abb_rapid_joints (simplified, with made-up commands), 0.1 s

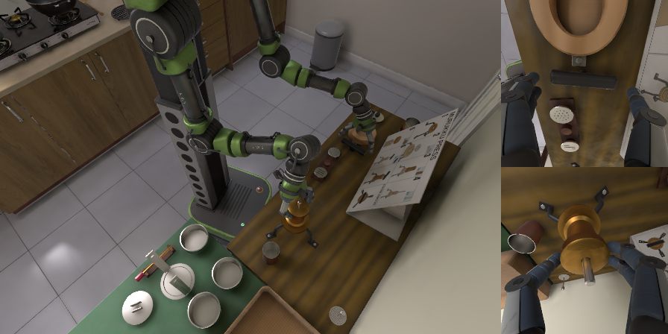R joints 0 -2 114 -39 -111 -77, 470 -285 1059, 25 1 -97, 39 91 10, 64, tips 0 -41 145, 12 40 147, -12 41 147. L joints -2 10 79 15 -51 157, 594 177 933, 0 0 -100, 94 -35 0, 126, tips 0 74 145, 12 -73 147, -12 -73 147. Torso joints 823. Base. Camera 516 -705 1901, -25 50 -83, 91 41 -3
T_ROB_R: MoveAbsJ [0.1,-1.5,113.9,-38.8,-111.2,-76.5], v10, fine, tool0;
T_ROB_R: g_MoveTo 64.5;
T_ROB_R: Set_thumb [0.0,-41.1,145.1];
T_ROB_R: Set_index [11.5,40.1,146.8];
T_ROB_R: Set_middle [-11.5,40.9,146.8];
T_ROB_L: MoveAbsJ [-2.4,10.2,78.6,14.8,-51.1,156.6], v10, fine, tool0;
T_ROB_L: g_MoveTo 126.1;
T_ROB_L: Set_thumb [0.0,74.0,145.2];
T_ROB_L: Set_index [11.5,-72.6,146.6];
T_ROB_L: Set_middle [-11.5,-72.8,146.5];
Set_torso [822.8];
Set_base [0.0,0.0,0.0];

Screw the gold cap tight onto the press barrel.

T_ROB_R: MoveAbsJ [0.1,-1.7,114.1,-38.8,-111.0,-77.0], v10, fine, tool0;
T_ROB_R: g_MoveTo 69.3;
T_ROB_R: Set_thumb [0.0,-44.1,145.1];
T_ROB_R: Set_index [11.5,43.1,146.8];
T_ROB_R: Set_middle [-11.5,43.9,146.8];
T_ROB_L: MoveAbsJ [-2.4,10.2,78.7,14.8,-51.1,156.6], v10, fine, tool0;
T_ROB_L: Set_thumb [0.0,73.9,145.2];
T_ROB_L: Set_index [11.5,-72.4,146.9];
T_ROB_L: Set_middle [-11.5,-72.3,146.4];
